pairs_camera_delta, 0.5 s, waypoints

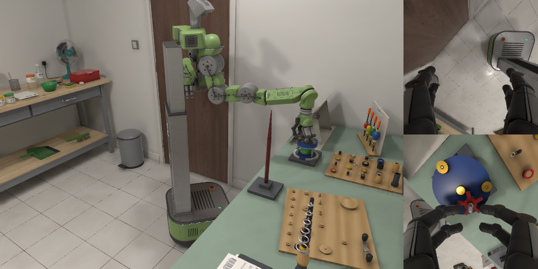R 535 30 1583, 3 91 41, 33 38 -86, 30, tips 19 -23 131, 18 23 131, -18 23 131, -18 -22 131. L -108 -312 2386, 3 91 41, 19 40 -90, 126, tips 18 74 147, 18 -74 147, -18 -74 147, -18 74 147. Base. Camera 820, -3 -91 -41

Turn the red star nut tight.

R: position x=+2 y=-11 z=+17 rotation rx=+1.5 ry=+45.8 rz=+21.0 grip=-1 thumb thumb_x=+0 thumb_y=+1 thumb_z=-1 index index_x=+0 index_y=+0 index_z=+0 middle middle_x=+0 middle_y=+0 middle_z=+0 ring ring_x=+0 ring_y=+0 ring_z=+0 | L: position x=+0 y=+0 z=+0 | base forward=+0 left=+0 turn_left=+0.0
